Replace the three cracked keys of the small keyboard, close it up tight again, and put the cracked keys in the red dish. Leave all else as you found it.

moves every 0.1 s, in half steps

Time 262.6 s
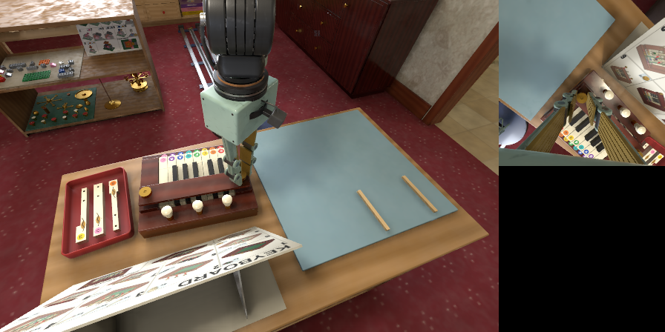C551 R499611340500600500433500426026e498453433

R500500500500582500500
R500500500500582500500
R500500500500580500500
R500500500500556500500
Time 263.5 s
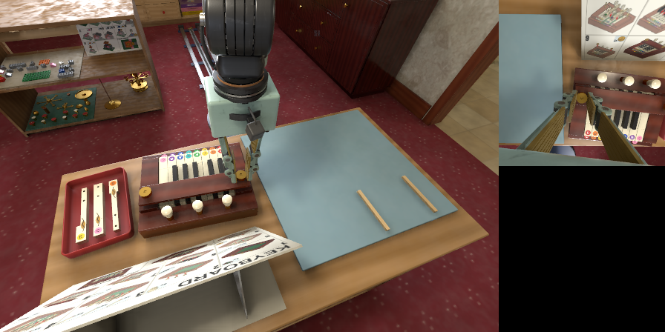C551 R499611340500600500402500478028e498454433

R500500500500462500500
R500500500500434500500
R500500500500420500500
R500500500500418500500
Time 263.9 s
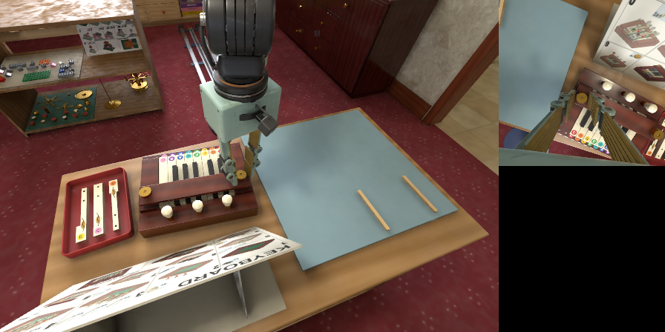C551 R499611340500600500420500441036e498453433

R500500500500420500500
R500500500500420500500
R500500500500418500500
R500500500500418500500
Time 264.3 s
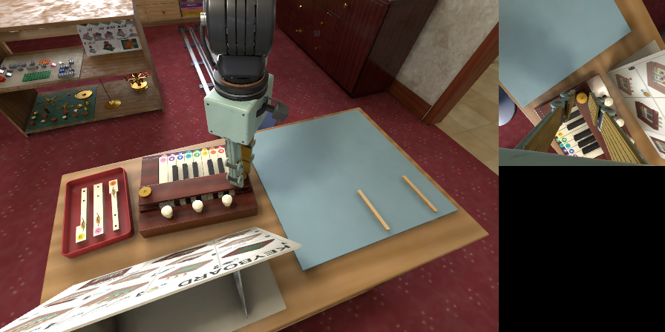C551 R499611340499600500468500405036e499453433

R500500500500418500500
R500500500500420500500
R500498498500420500500
R500498498500420500500
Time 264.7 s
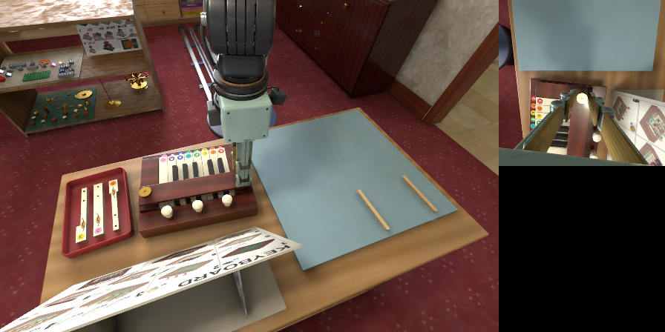C551 R499611340500600500528500404036e499453433

R500500500500418500500
R500502500500418500500
R500500500500418500500
R500500500500420500500
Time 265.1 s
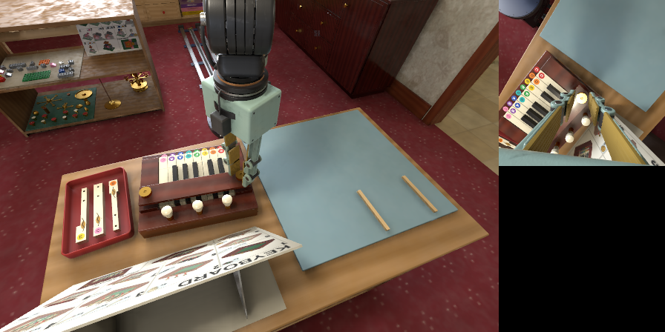C551 R499611340500600500578500437036e498453433

R500500500500420500500
R500500500500420500500
R500500500500418500500
R500500500500418500500
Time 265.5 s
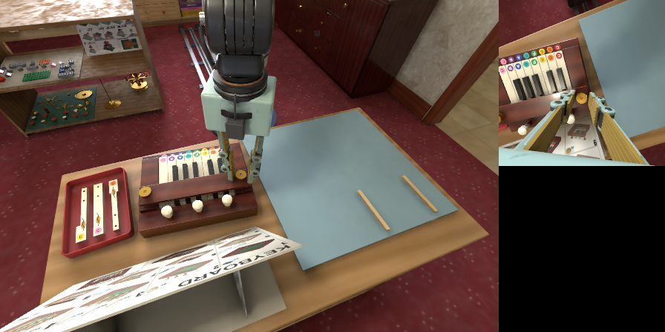C551 R499611340500600499600500493036e498453433

R500500500500418500500
R500500500500420500500
R500500500500420500500
R500500500500420500500
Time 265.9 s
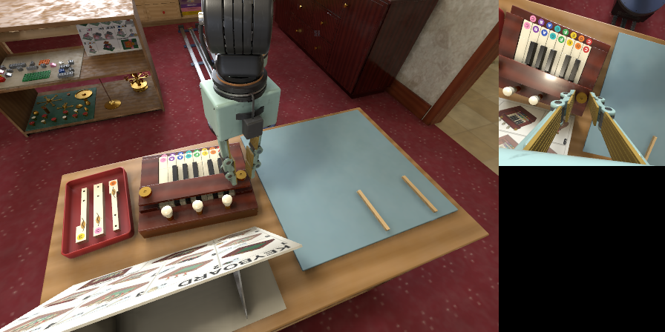C551 R499611340501600500586500551036e498453433

R500500500500424500480
R500500500500456500500
R500500500500494500500
R500500500500536500500
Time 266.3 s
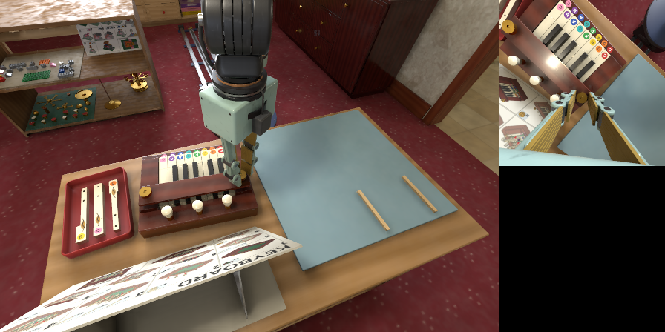C551 R499611340501600500565500576028e498453433

R500500500500566500500
R500500500500582500500
R500500500500584500500
R500500502500582500500
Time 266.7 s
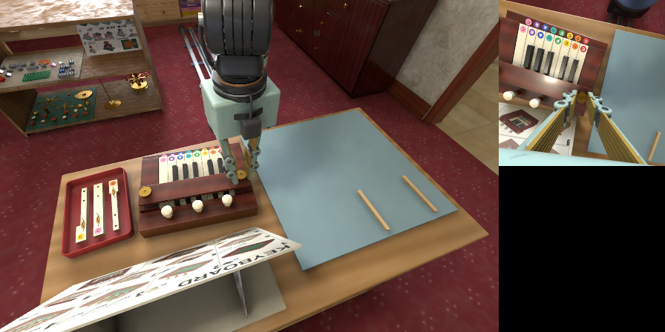C551 R499611340500600500595500531026e498453433

R500500502500580500500
R500500502502580500500
R500500500502582500500
R500500500500582500500
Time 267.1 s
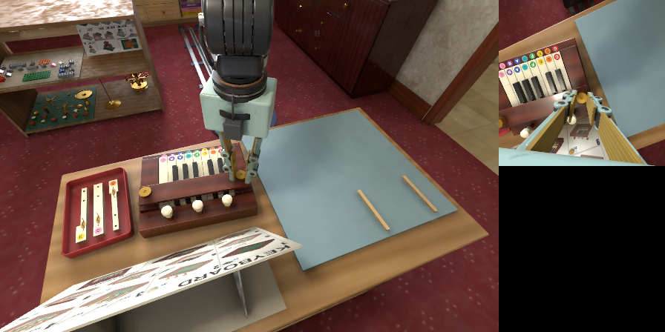C551 R499611340500600500596500472026e498453433

R500500502500582500500
R502500500500580500500
R502500500500580500500
R502500500500582500500
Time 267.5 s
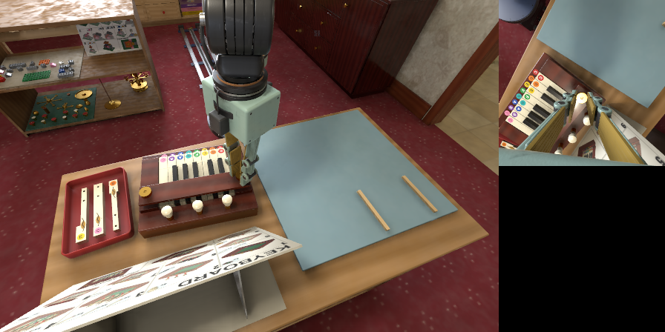C551 R499611340500600499563500422026e498453433

R500500500500582498500
R500500500500582498500
R500500500500582500500
R502498500500584500500
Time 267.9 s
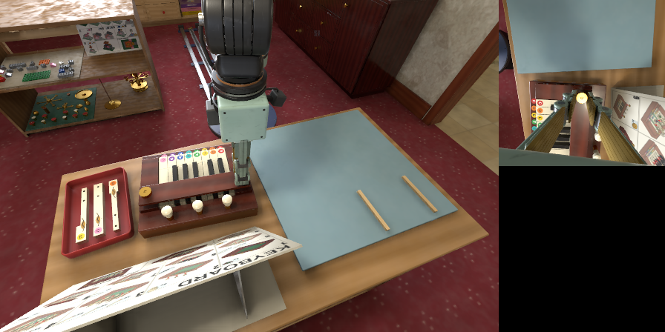C551 R499611340500600500508500400026e498453433

R502498500500584500500
R500498500500584498500
R498498500500584500500
R500498500500584500500
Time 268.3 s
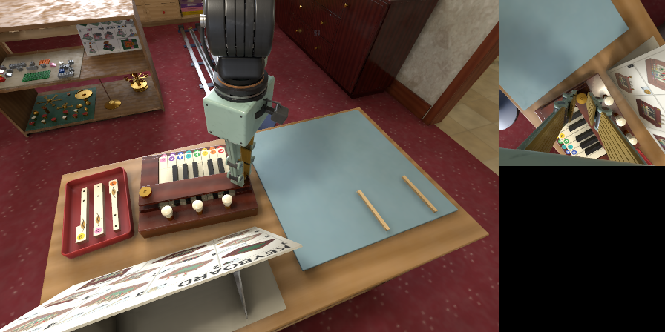C551 R499612340500600500449500414026e498454432

R500496500500584500500
R500496500500582500500
R500498500498584500500
R500498500500578502500
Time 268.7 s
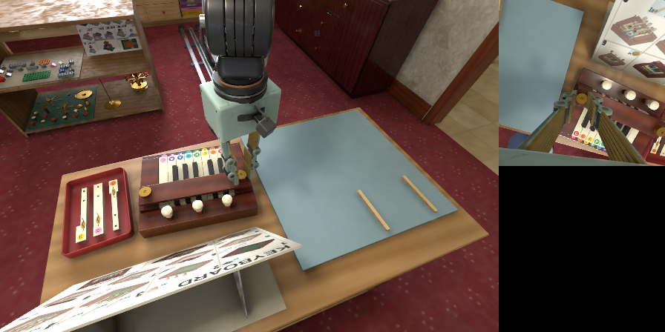C551 R499612340500600500409500459027e498454433

R500498500500550500500
hold
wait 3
R500496500
R500494500
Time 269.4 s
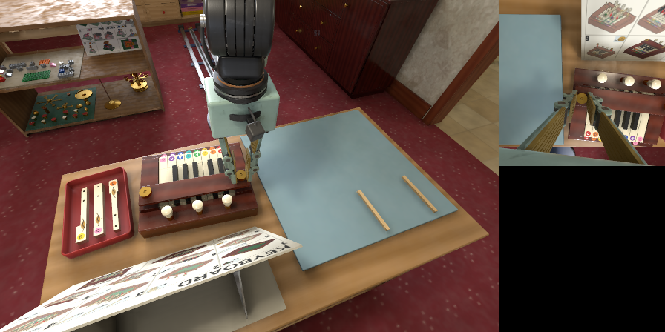C551 R499612340500600500402500479026e498454433

hold
hold
R500494500500500500516
hold
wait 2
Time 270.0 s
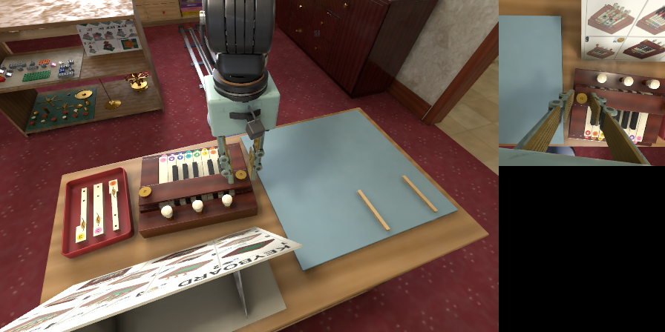C551 R499611340500600500402500479042e498453433

hold
hold
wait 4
R500502500
hold
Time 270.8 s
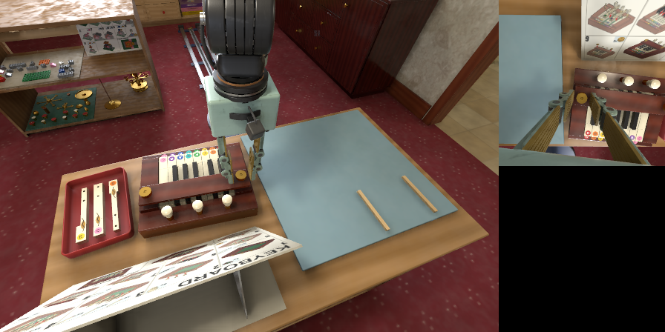C551 R499611340500600500402500479042e498453433

R500502500
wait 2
R500486500
R500472500
R500458502
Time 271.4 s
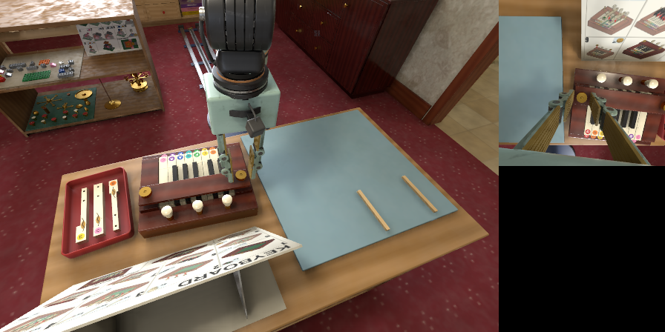C551 R499608340500600500402500479042e498452434

R500452502
R500434508502494500500
R501416521502484500500
R500412548500464500500
